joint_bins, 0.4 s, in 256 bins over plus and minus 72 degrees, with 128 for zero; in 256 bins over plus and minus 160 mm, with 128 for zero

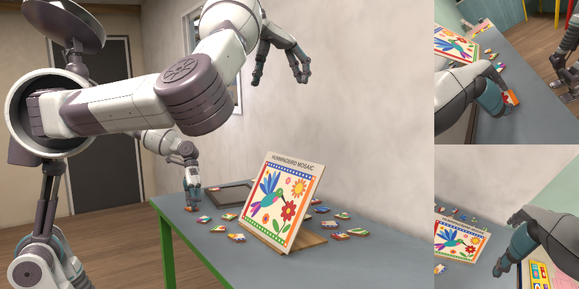R joints 107 54 -56 113 -107 101 -129, 648 -244 546, 0 0 -100, 100 0 0, 119, tips 21 -14 152, 30 130 154, 6 130 155. L joints 60 77 -72 117 105 -50 -55, 446 296 28, -11 -2 -99, -16 99 0, 24, tips 21 -27 153, 22 -89 155, 9 -54 93. Torso joints 531. Base. Camera 221 -1223 538, 23 96 -16, 97 -24 -6

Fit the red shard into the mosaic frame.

128 128 128 128 128 128 128 255 128 128 128 128 128 128 128 128 128 128 128 128 128 128 128 128 13 128 122 128 128 132 128 128 128 128 128 128 128 128
